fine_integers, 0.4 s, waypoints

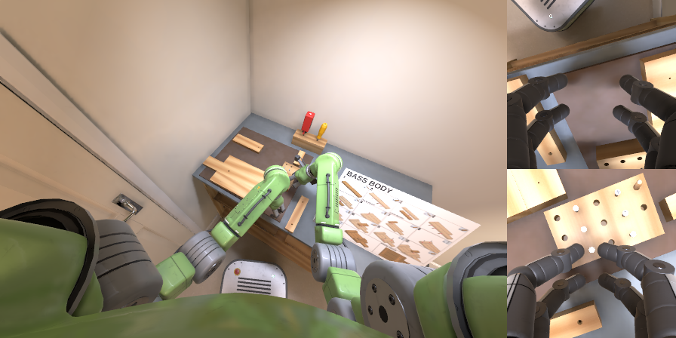R 535 -153 91, 27 27 -92, 70 -71 0, 13, tips 18 -14 146, 18 14 146, -18 15 147, -18 -15 147. L 386 -41 75, 0 0 -100, 68 73 0, 51, tips 19 36 146, 18 -32 146, -18 -32 146, -18 32 146. Base. Camera 105 6 808, 55 5 -84, 10 -100 0
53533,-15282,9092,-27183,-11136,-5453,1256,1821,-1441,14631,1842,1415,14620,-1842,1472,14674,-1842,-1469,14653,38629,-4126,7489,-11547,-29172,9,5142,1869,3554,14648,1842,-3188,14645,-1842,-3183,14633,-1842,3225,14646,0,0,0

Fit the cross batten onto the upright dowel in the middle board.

53438,-15273,9112,-27242,-11194,-5545,1268,1820,-1450,14630,1842,1427,14616,-1842,1484,14670,-1842,-1476,14658,38544,-4141,7515,-11550,-29178,18,5239,1870,3432,14666,1842,-3427,14660,-1842,-3362,14649,-1842,3422,14661,749,69,-606
